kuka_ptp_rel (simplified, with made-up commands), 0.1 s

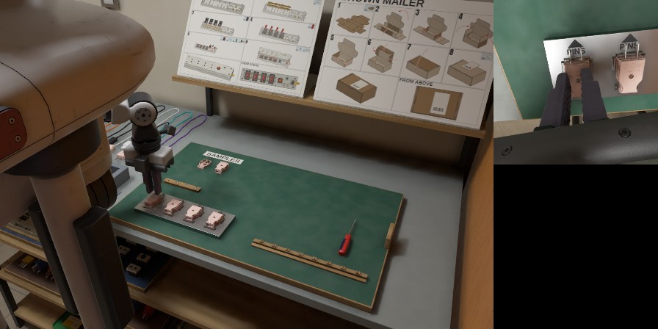R joints -86 97 97 133 89 80 126, 569 120 869, 0 -1 -100, 13 -99 1, 13. Torso joints 632. Base. Camera -130 -481 1505, 76 37 -54, 43 -90 0

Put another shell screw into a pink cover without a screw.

PTP_REL {A1 1.58, A2 -0.08, A3 -0.03, A4 -1.90, A5 -0.23, A6 0.12, A7 1.34}
